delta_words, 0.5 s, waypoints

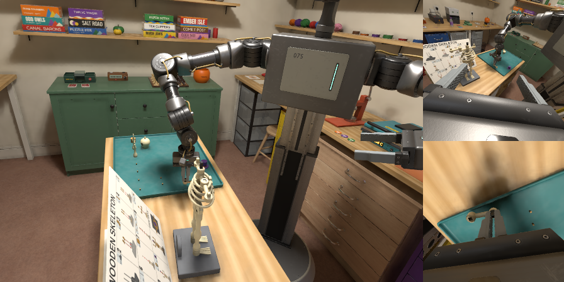R -64 658 919, 0 100 -1, -99 0 -15, 7. L 384 259 539, -80 28 54, 56 0 83, 110. Base. Camera 726, 3 45 89, 100 -8 0

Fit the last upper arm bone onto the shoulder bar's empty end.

R right 20 up 135 near 84 cw 33 close 6 L right 0 B500500500
